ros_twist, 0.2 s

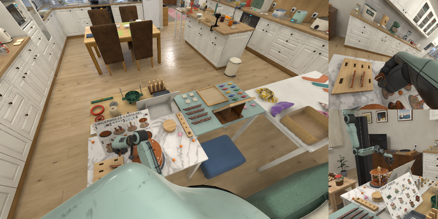R 33 491 219, -16 5 -99, -63 76 14, 4, tips 20 43 148, 30 66 150, 10 66 150, -13 52 68. Base. Head 54 50. Camera 76 63 1038, 38 52 -77, 81 -59 0

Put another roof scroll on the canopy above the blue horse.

twist: {linear: {x: 0.000, y: 0.000, z: 0.000}, angular: {x: 0.00, y: 0.00, z: 0.00}}
gripper: {position: 0.000}
thumb: {thumb_x: 0.000, thumb_y: 0.000, thumb_z: 0.000}
index: {index_x: 0.000, index_y: 0.000, index_z: 0.000}
middle: {middle_x: 0.000, middle_y: 0.000, middle_z: 0.000}
ring: {ring_x: 0.000, ring_y: 0.000, ring_z: 0.000}
cmd_vel: {linear: {x: 0.055, y: 0.000}, angular: {z: 0.00}}
head: {pan: 0.00, tilt: 0.00}
